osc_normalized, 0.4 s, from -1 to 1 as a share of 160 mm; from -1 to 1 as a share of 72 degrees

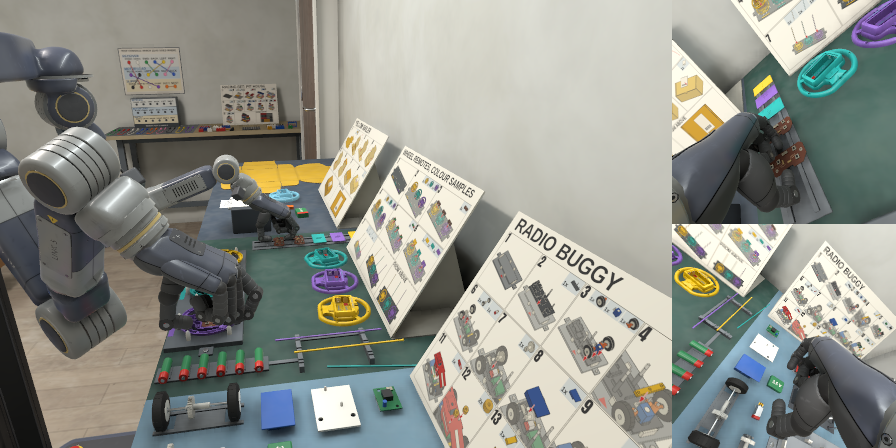R 422 -411 165, 0 0 -100, 100 0 0, 28, tips 16 17 107, 16 76 108, 6 44 74, -10 40 66, -21 39 60. L 527 249 7, 3 0 -100, -100 0 -3, 18, tips 17 -24 107, 17 -70 108, 6 -44 74, -10 -40 66, -22 -39 60. Base. Camera 492 -911 473, 15 93 -34, 99 -17 -2

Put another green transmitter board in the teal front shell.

[0.000, 0.000, 0.000, 0.000, 0.000, 0.000, 0.41, 0.000, 0.000, 0.000, 0.000, 0.000, 0.000, 0.000, 0.000, 0.000, 0.000, 0.000, 0.000, 0.000, 0.000, 0.000, -0.003, -0.003, -0.040, -0.002, -0.001, -0.002, 0.62, 0.000, 0.000, 0.000, 0.000, 0.000, 0.000, 0.000, 0.000, 0.000, 0.000, 0.000, 0.000, 0.000, 0.000, 0.000, 0.000, 0.000, 0.000]
